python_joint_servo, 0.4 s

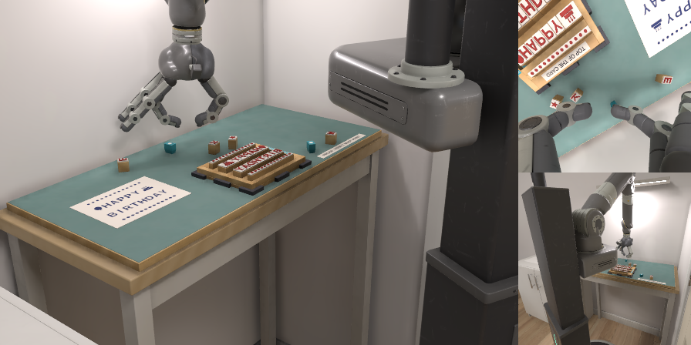R joints -12 47 17 100 -28 37 -50, 570 258 948, 3 7 -100, 18 98 7, 28, tips 0 -32 157, 30 124 157, 0 20 160, -30 125 157. Torso joints 902. Base. Camera -675 661 1387, 84 -38 -39, -42 -91 -1
arm.servo_j([-0.214, 0.825, 0.299, 1.752, -0.489, 0.647, -0.871])
arm.gripper.move(0.028)
arm.move_thumb(0.000, -0.032, 0.157)
arm.move_index(0.030, 0.124, 0.157)
arm.move_middle(0.000, 0.020, 0.160)
arm.move_ring(-0.030, 0.125, 0.157)
torso.move(0.902)
base.move(0.000, 0.000, 0.000)

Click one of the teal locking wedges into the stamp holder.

arm.servo_j([-0.130, 0.918, 0.428, 1.636, -0.651, 0.689, -1.348])
arm.gripper.move(0.020)
arm.move_thumb(0.000, -0.023, 0.158)
arm.move_index(0.030, 0.125, 0.157)
arm.move_ring(-0.030, 0.124, 0.157)
